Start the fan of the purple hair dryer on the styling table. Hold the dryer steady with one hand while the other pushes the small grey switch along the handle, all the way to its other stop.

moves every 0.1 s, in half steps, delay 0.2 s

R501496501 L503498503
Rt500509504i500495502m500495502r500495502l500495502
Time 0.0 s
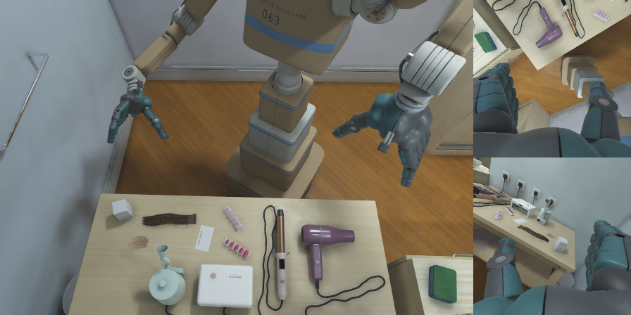C561 R406742417519508402412458479156t500404681i543593684m514593684r486593684l457593684e450709534 L585667351500600500416500555157t500597680i543407683m514407683r486407683l457407683e634566410

Rt500546513i500477509m500477509r500477509l500477509
Rt500589510i500449513m500449513r500449513l500449513
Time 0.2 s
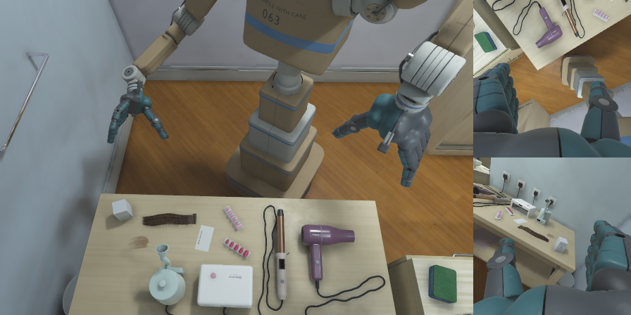C561 R406742416519508402412458479156t500404681i543593684m514593684r486593684l457593684e450709534 L585667351500600500416500555157t500597680i543407683m514407683r486407683l457407683e634566410

Rt500623489i500438511m500438511r500438511l500438511 L504496504
Rt500616471i500443504m500443504r500443504l500443504
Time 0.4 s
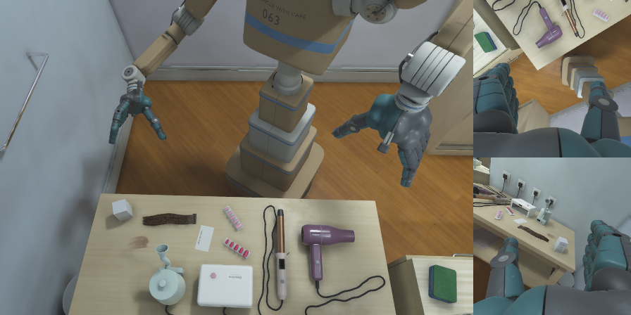C561 R406742416519508402412458479136t500420687i543582688m514582688r486582688l457582688e450709534 L585667351500600500416500555157t500597680i543407683m514407683r486407683l457407683e634566410

hold
Rt500541478i500490500m500490500r500490500l500490500
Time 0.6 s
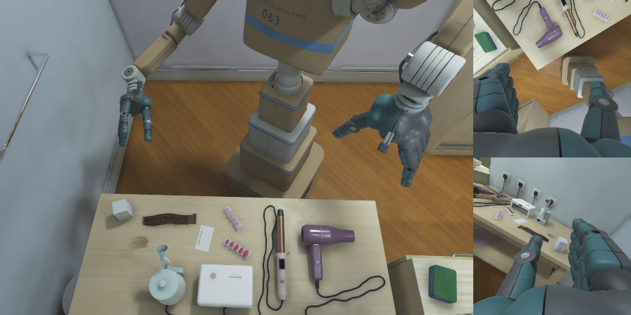C561 R406742416519508402412458479034t500483693i543543697m514543697r486543697l457543697e450709534 L585667351500600500416500555157t500597680i543407683m514407683r486407683l457407683e634566410

Rt500519489i500493499m500493499r500493499l500493499
Rt500513491i500478489m500486492r500486492l500478489
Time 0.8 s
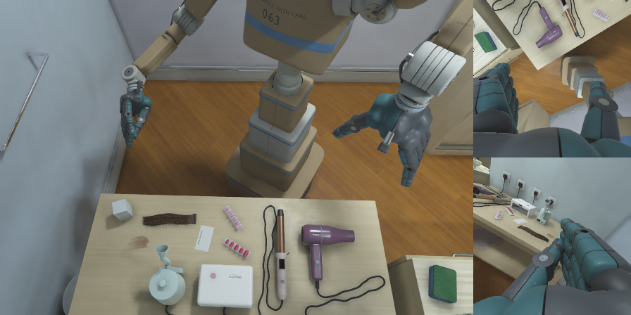C561 R406742416519508402412458479000t500517683i543529697m514529697r486529697l457529697e450709534 L585667351500600500416500555157t500597680i543407683m514407683r486407683l457407683e634566410

Rt500498496i500479473m500476473r500476473l500479473
Rt500486497i500481458m500482454r500482454l500481458
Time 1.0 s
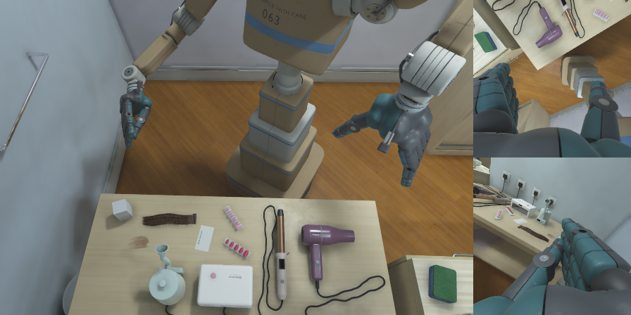C561 R406742416519508402412458479000t500517683i543530697m514530697r486530697l457530697e450709534 L585667351500600500416500555157t500597680i543407683m514407683r486407683l457407683e634566410

Rt500483497i500483454m500486455r500486455l500483454
Ri500481465m500481466r500481466l500481465
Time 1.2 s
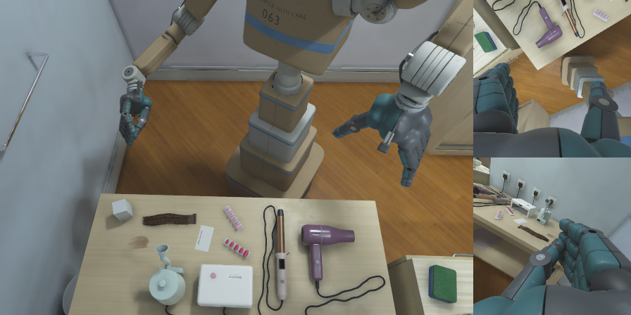C561 R406742416519508402412458479000t500517681i543526689m514526689r486526689l457526689e450709534 L585667351500600500416500555157t500597680i543407683m514407683r486407683l457407683e634566410

Rt500477508i500480476m500481473r500481473l500480476
Rt500478512m500485480r500485480
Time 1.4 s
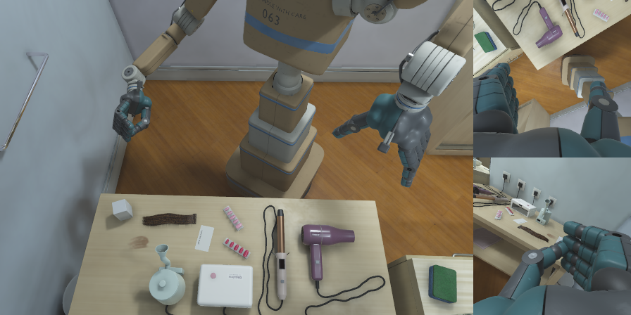C561 R406742417519508402412458479000t500522668i543532671m514532671r486532671l457531671e450709534 L585667351500600500416500555157t500597680i543407683m514407683r486407683l457407683e634566410

Rt500485508 Lt500499500i500501500m500501500r500501500l500501500
Rt500494503i500494493m500496492r500496492l500494493 L506498500499502501500t500494500i500506500m500506500r500506500l500506500
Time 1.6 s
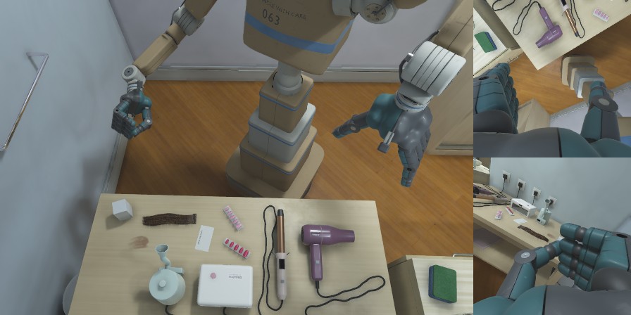C561 R406742417519508402412458479000t500507674i543519657m514519657r486519657l457519657e450709534 L585667351500600500416500555157t500597680i543407683m514407683r486407683l457407683e634566410

Rt500496502i500495494l500495494 L507502496499506504500t500488500i500512500m500512500r500512500l500512500
Rt500498502m500498496r500498496 L514508488497510506500t500488500i500512500m500512500r500512500l500512500
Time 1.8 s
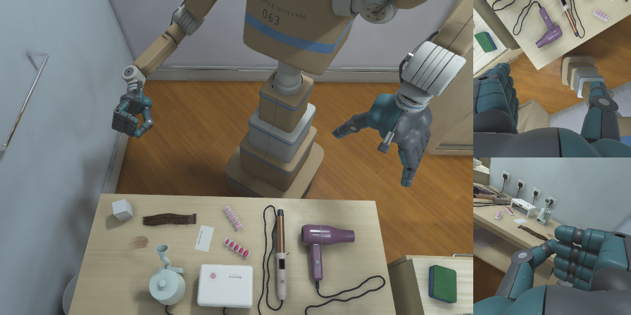C561 R406742417519508402412458479000t500500678i543514650m514514650r486514650l457514650e450709534 L585667351500600500416500555157t500596680i543407684m514407684r486407684l457407684e634566410

Rt500500501m500499498r500499498 L522516477496516510500t500489500i500511500m500511500r500511500l500511500
Rt500500501i500498499m500499499r500499499l500498499 L527524468493524513500t500490499i500511500m500511500r500511500l500511500
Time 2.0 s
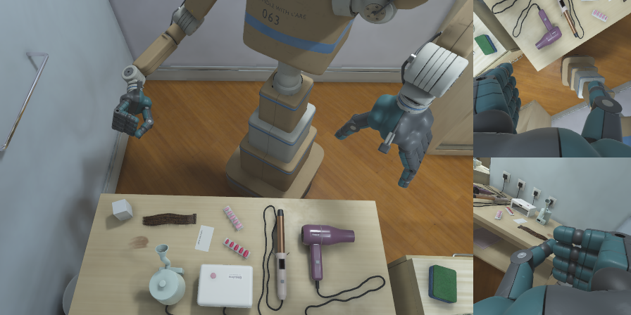C561 R405742417519508402412458479000t500499679i543512647m514512647r486512647l457512647e450709534 L586667350498600500418498557149t500590681i543415684m514415684r486415684l457415684e636567409

Rt500501501 L532534461492528514500t500490500i500511500m500511500r500511500l500511500
L533542460490530516500t500490500i500511500m500511500r500511500l500511500
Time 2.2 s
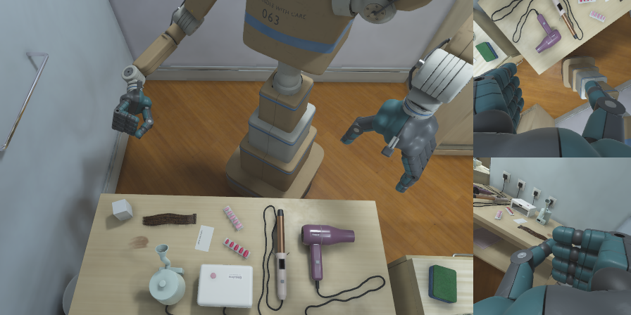C561 R405742417519508402412458479000t500498680i543511645m514511645r486511645l457511645e450709534 L588669347493600498422496563137t500583681i543421684m514421684r486421684l457421684e641571408

L533548462489530517500t500490500i500511500m500511500r500511500l500511500
Rt500501500 L532554467488528516500t500490500i500511500m500511500r500511500l500511500
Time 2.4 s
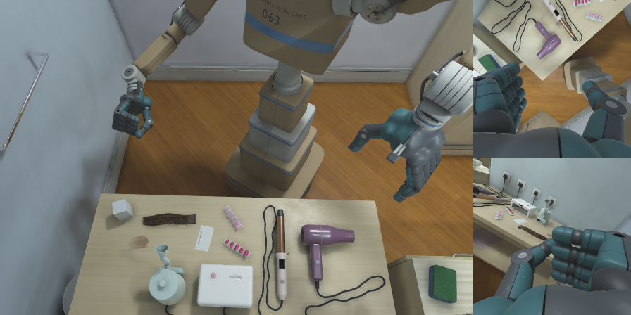C561 R406742417519508402412458479000t500498680i543510645m514510645r486510645l457510645e450709534 L591674342487599496430494571125t500578681i543428684m514428684r486428684l457428684e648578405

Rt500502500m500499500r500499500 L530560468485528513500t500490500i500511500m500511500r500511500l500511500
L528566471483528512500t500490500i500509500m500509500r500509500l500509500
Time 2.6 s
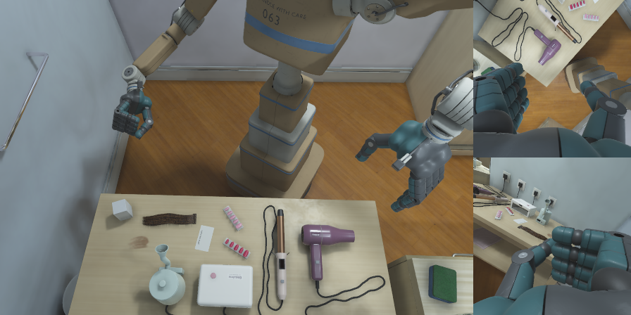C561 R406742416519508402412458479000t500498680i543510645m514510645r486510645l457510645e450709534 L593680337480598495439492579114t500573681i543434684m514434684r486434684l457434684e657589403

Rt500501500 L523572475483526512500t500490500i500504500m500504500r500504500l500504500e548604496
L519580480483526512500t500501500i500500499m500500499r500500499l500500499e551644499
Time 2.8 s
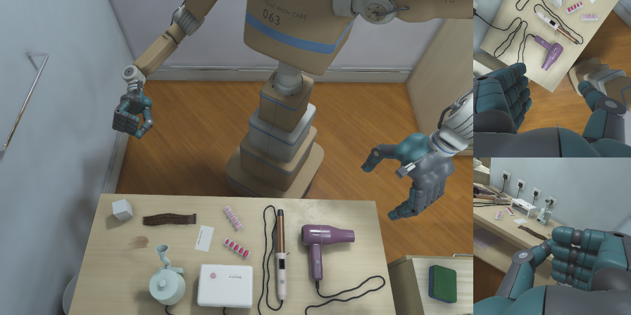C561 R406742416519508402412458479000t500499680i543510645m514510645r486510645l457510645e450709534 L596687333474596492449493586102t500568681i543440684m514440684r486440684l457440684e663600401

L512588481483526512500t500493500i500504500m500504500r500504500l500504500
L505594486482524510500t500499500i500502500m500502500r500502500l500502500
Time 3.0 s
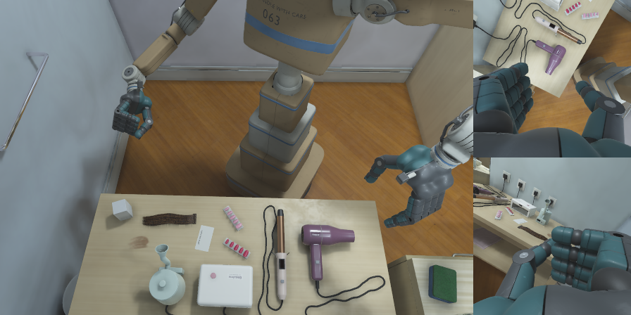C561 R406742416519508402412458479000t500500680i543509645m514509645r486509645l457509645e450709534 L598696329468594489458496591095t500563681i543443684m514443684r486443684l457443684e668610400

R500498503 L497600489482522510500t500497499
L487602496482522508500t500497499
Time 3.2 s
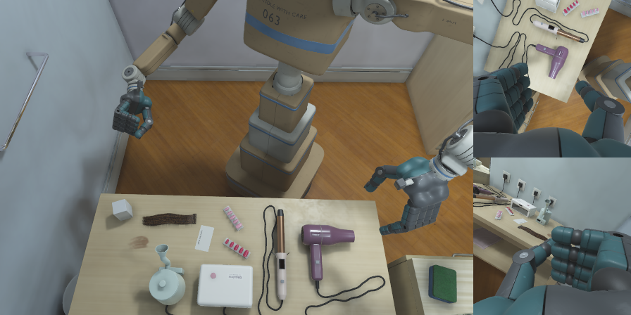C561 R406742416519508402412458479000t500500680i543509645m514509645r486509645l457509645e450709534 L599706327463592487468500595094t500563681i543444683m514444683r486444683l457444683e672627401

L480602503483522506500t500495500i500503500m500503500r500503500l500503500
L475598509483520506500t500485500i500507500m500507500r500507500l500507500
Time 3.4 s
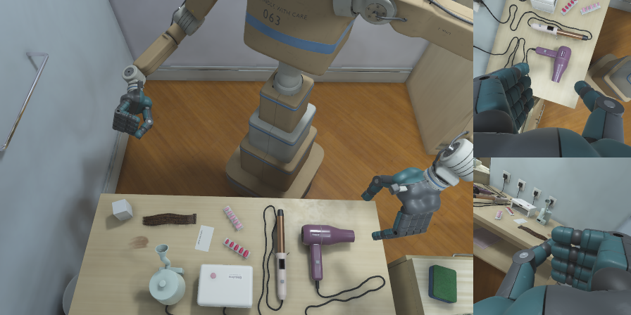C561 R406742416519508402412458479000t500500680i543509645m514509645r486509645l457509645e450709534 L598717325458589485476505597091t500561681i543445684m514445684r486445684l457445684e674642402

L472598515485518505500t500497500i500501500m500501500r500501500l500501500
L467592521486516503500t500501500i500498500m500498500r500498500l500498500
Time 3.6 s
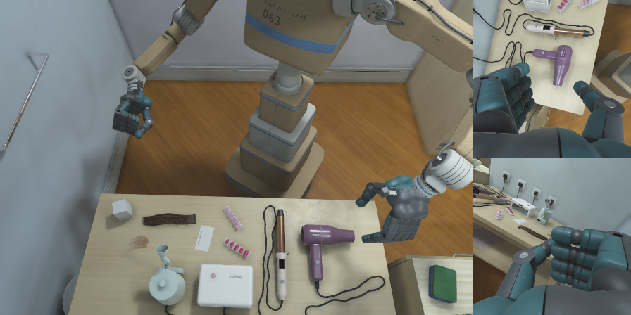C561 R406742416519508402412458479000t500500680i543509645m514509645r486509645l457509645e450709534 L596728325454587483484510598088t500559680i543446684m514446684r486446684l457446684e672657404

L464584524489516503500
L465572522490514502500
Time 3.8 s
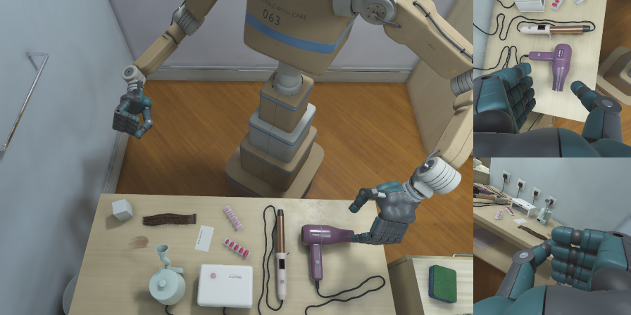C561 R406742416519508402412458479000t500500680i543509645m514509645r486509645l457509645e450709534 L592740326451585482490516598080t500554681i543448684m514448684r486448684l457448684e670670408

L468556522492510500500
L476538516494506500500
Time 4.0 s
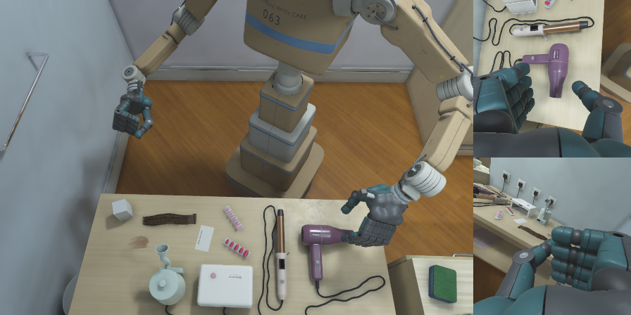C561 R406742416519508402412458479000t500500680i543509645m514509645r486509645l457509645e450709534 L588749329449584481496519598085t500557681i543446684m514446684r486446684l457446684e666680411

L486520512496504502500
L493508507
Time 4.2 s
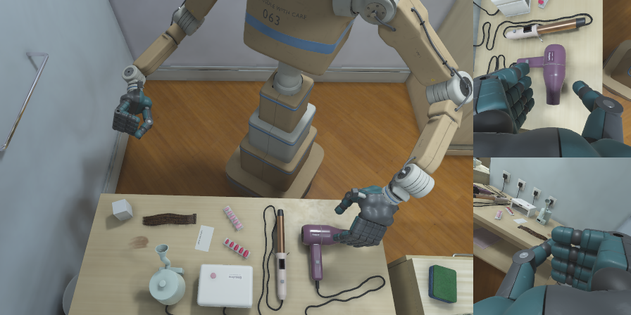C561 R406742416519508402412458479000t500500680i543509645m514509645r486509645l457509645e450709534 L585754330448583481499522597087t500558681i543445684m514445684r486445684l457445684e662688414

hold
hold
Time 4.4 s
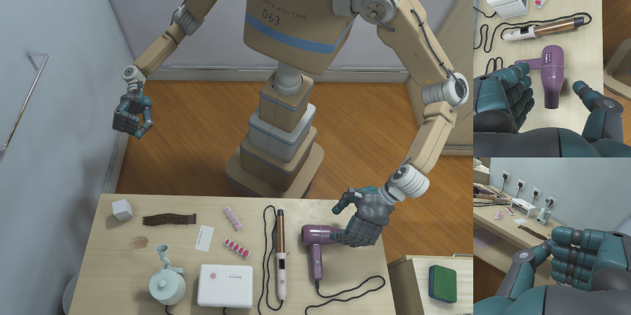C561 R406742416519508402412458479000t500500680i543509645m514509645r486509645l457509645e450709534 L584757331447583480501524597087t500558681i543445684m514445684r486445684l457445684e660691415

hold
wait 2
L502492504
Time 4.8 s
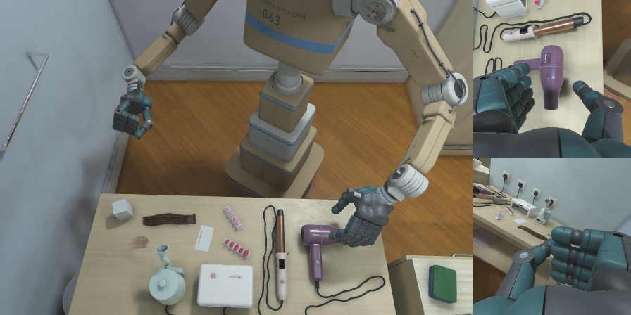C561 R406742416519508402412458479000t500500680i543509645m514509645r486509645l457509645e450709534 L583757331447583480500524597087t500558681i543445684m514445684r486445684l457445684e660691416

hold
hold
hold
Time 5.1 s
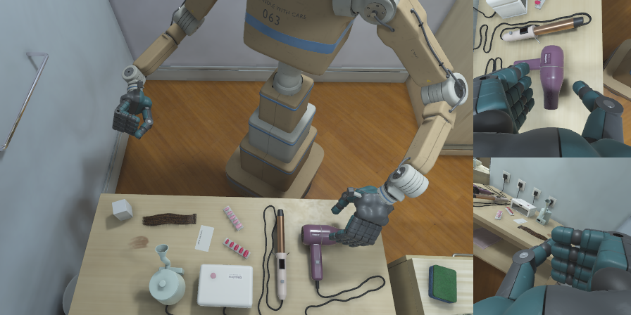C561 R406742416519508402412458479000t500500680i543509645m514509645r486509645l457509645e450709534 L584756331447583480500524597087t500558681i543445684m514445684r486445684l457445684e660691416

L494508497t500500499
L488522492
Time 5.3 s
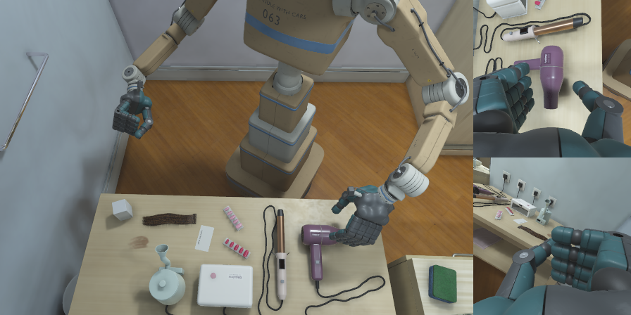C561 R406742416519508402412458479000t500500680i543509645m514509645r486509645l457509645e450709534 L584756332447583480500524597087t500558681i543445684m514445684r486445684l457445684e661691416

L480538486501502499500
L473550482
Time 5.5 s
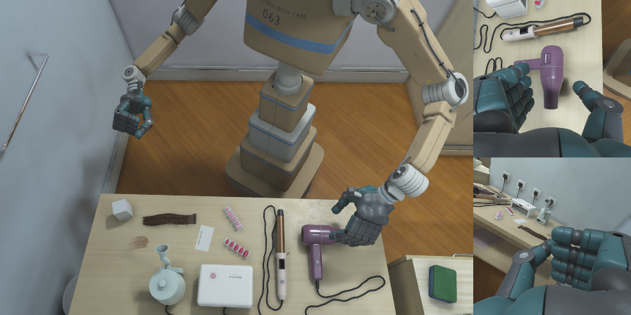C561 R406742417519508402412458479000t500500680i543509645m514509645r486509645l457509645e450709534 L583757331447583480500524597087t500558681i543445684m514445684r486445684l457445684e660691416

L469552487
L472546492t500500501
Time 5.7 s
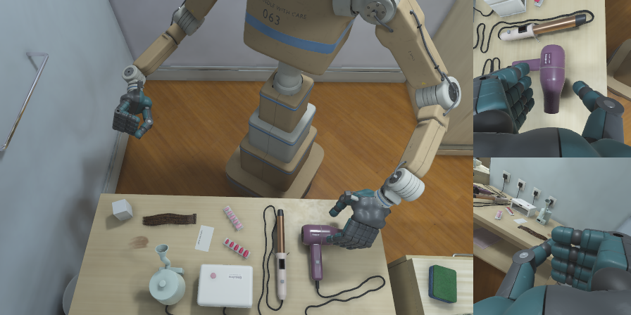C561 R406742416519508402412458479000t500500680i543509645m514509645r486509645l457509645e450709534 L581761329447583481501523597087t500558680i543445684m514445684r486445684l457445684e655695415

L479536496
L484526496
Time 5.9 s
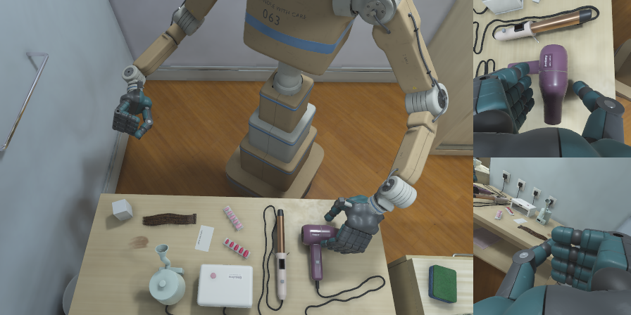C561 R406742416519508402412458479000t500500680i543509645m514509645r486509645l457509645e450709534 L578768327447583482502523597087t500558680i543445684m514445684r486445684l457445684e649700414

L492512500
L499504501
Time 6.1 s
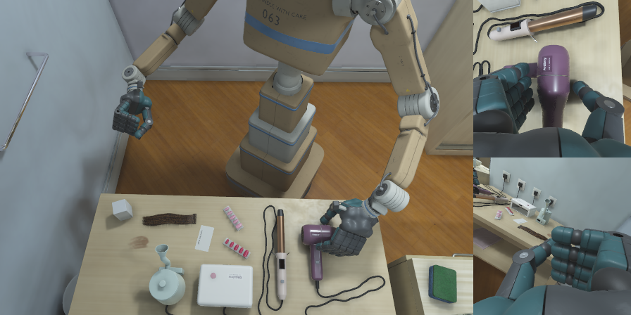C561 R406742416519508402412458479000t500500680i543509645m514509645r486509645l457509645e450709534 L575772327447583482502523597087t500558680i543445684m514445684r486445684l457445684e644703413

hold
L500502503503500500500m500501500
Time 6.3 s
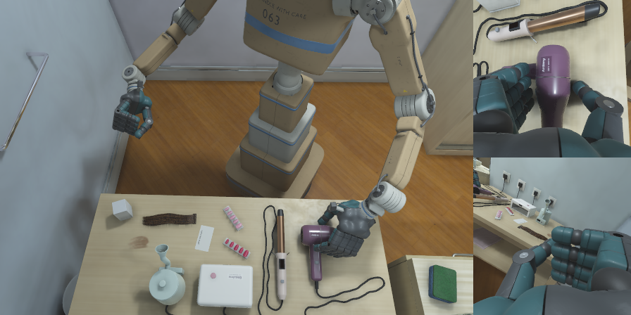C561 R406742417519508402412458479000t500500680i543509645m514509645r486509645l457509645e450709534 L574773326447583481501524597088t500558681i543445684m514445684r486445684l457445684e643704414

L500502503
hold
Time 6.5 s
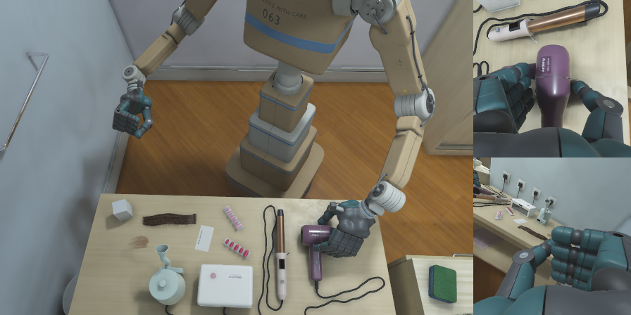C561 R406742417519508402412458479000t500500680i543509645m514509645r486509645l457509645e450709534 L574773326447583480501524597088t500558681i543445684m514445684r486445684l457445684e643704414

Lt500498500i500503500m500503500r500503500l500503500
Lt500492500i500508500m500508500r500508500l500508500
Lt500489500i500512500m500512500r500512500l500512500
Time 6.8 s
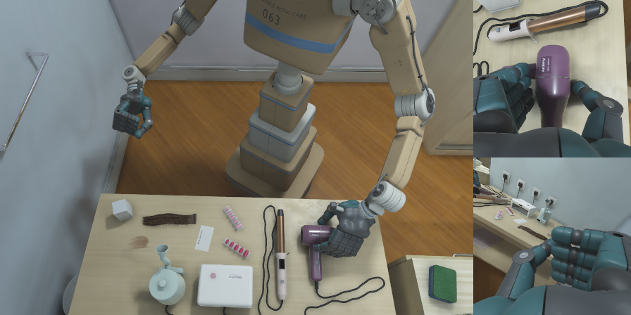C561 R406742417519508402412458479000t500500680i543509645m514509645r486509645l457509645e450709534 L574773326447582480501524597088t500558681i543445684m514445684r486445684l457445684e643704414

Lt500489500i500512500m500512500r500512500l500512500
Lt500499500i500512500m500512500r500512500l500512500
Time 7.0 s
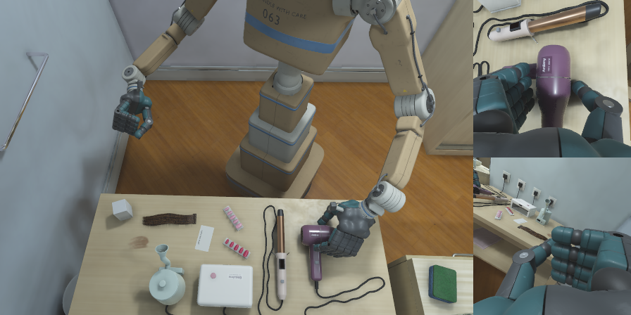C561 R406742417519508402412458479000t500500680i543509645m514509645r486509645l457509645e450709534 L574773326447582480501524597083t500555681i543447684m514447684r486447684l457447684e643704414

Lt500495499i500501500m500501500r500501500l500501500
Lt500483497i500504499m500504499r500504499l500504499
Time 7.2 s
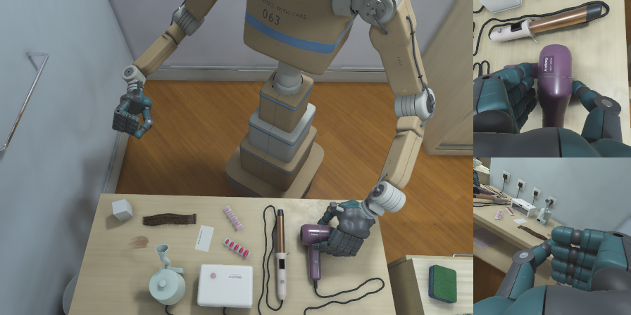C561 R406742416519508402412458479000t500500680i543509645m514509645r486509645l457509645e450709534 L574773326447582479500525597075t500552681i543452684m514452684r486452684l457452684e643704414

Lt500471494i500508498m500508498r500508498l500508498
R501496499 L500502503t500469493i500511498m500511498r500511498l500511498
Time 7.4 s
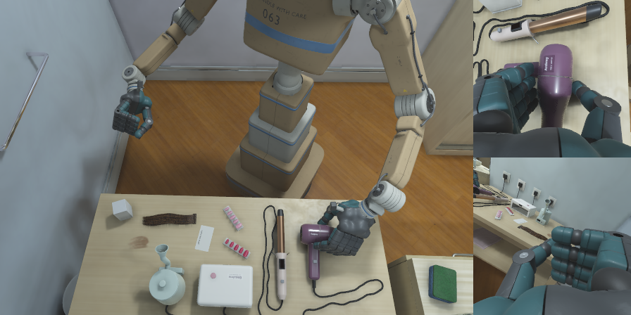C561 R406742417519508402412458479000t500500680i543509645m514509645r486509645l457509645e450709534 L574773326447582479500525597073t500553681i543454684m514454684r486454684l457454684e643704414

R507492487500496497500 L501488501t500469492i500515498m500515498r500515498l500515498
R515486473500492494500 L501468501501502499500t500471492i500515498m500516498r500516498l500515498
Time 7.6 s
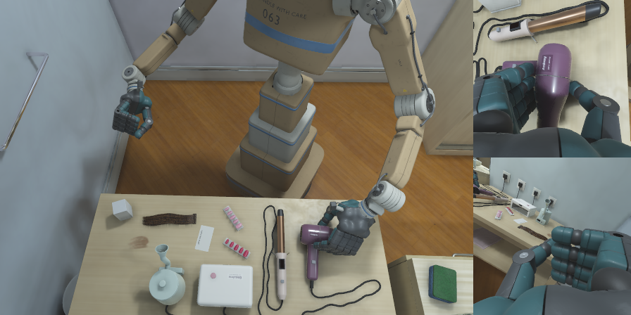C561 R406742417519508402412458479000t500500680i543509645m514509645r486509645l457509645e450709534 L574774326447582480500524597064t500544680i543455683m514455683r486455683l457455683e643704414

R526478453501488490500 L499444501499504499500
R537470435502484486500 L497420500494504500500i500515498l500515498
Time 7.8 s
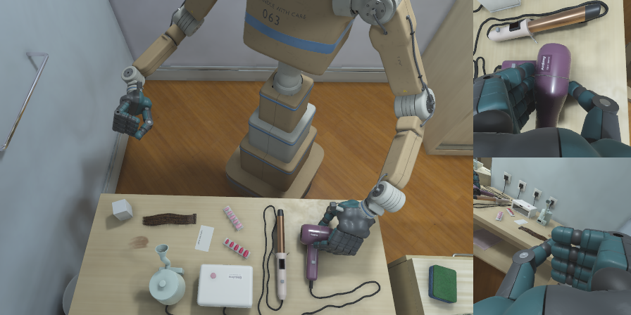C561 R406741414521508403411459477000t500500680i543509645m514509645r486509645l457509645e450709533 L574773326447583480501524597063t500544679i543455683m514455683r486455683l457455683e643704414

R545464421505480483500 L497400506490504499500
R552462414508478483500 L495392509490506499500
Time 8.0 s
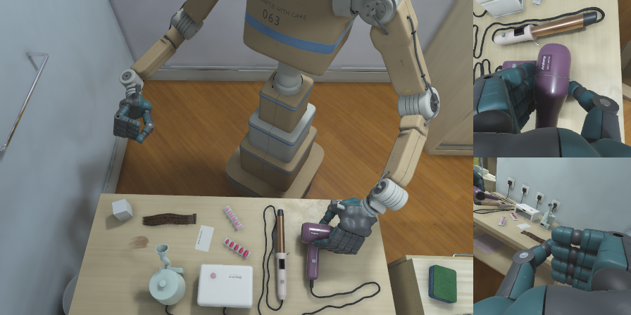C561 R410739408526507404411464473000t500500680i543509645m514509645r486509645l457509645e449709528 L574766326448583480502525597063t500544679i543456683m514456683r486456683l457456683e645702413

R556458412511476483500 L488390510489508500500
R556458415514476483500 L485392513486508500500
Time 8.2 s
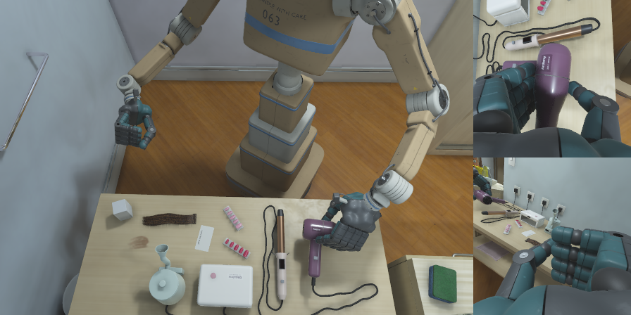C561 R415736399534507406411470465000t500500680i543509645m514509645r486509645l457509645e448709521 L573756327448583478504528596063t500544679i543456683m514456683r486456683l457456683e650698413

R559454418517476485500 L478394520484508502500
R563452422518476487500 L470396526484510502500
